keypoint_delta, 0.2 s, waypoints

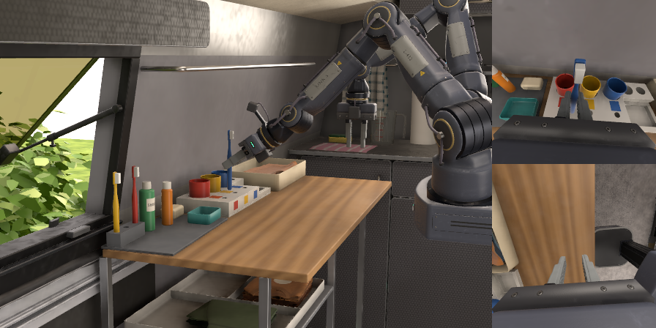R 330 258 1984, 0 100 0, 94 0 -35, 30. L -44 282 1747, -77 58 29, 36 1 93, 11. Base. Camera 1239, 0 16 99, 100 0 0

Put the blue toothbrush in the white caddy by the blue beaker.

R500500500500500500500500500 L512503535499500496502500505 B500500500
